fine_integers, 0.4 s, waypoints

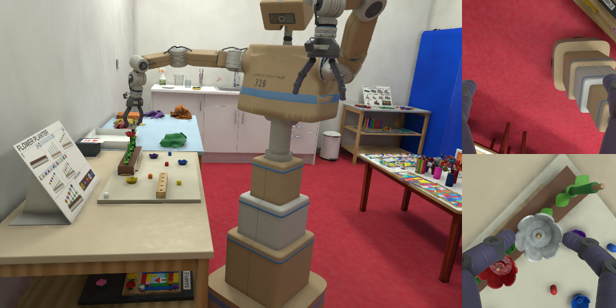R 363 -656 203, 1 -20 -98, -100 -7 0, 47, tips 0 -32 146, 0 31 147. L 416 379 475, 0 0 -100, 0 -100 0, 126, tips 0 75 146, 0 -74 147. Base. Camera 1336 860 562, -73 -63 -27, -67 74 5
36319,-65566,20315,21941,-20398,2171,4691,0,-3223,14598,0,3128,14655,41641,37926,47484,-31410,3,41,12610,0,7455,14602,0,-7408,14653,0,0,0

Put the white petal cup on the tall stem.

36361,-65507,20422,21943,-20398,2176,4978,0,-3437,14598,0,3326,14655,41645,37913,47482,-31406,2,33,12610,0,7455,14602,0,-7408,14654,2,1,1
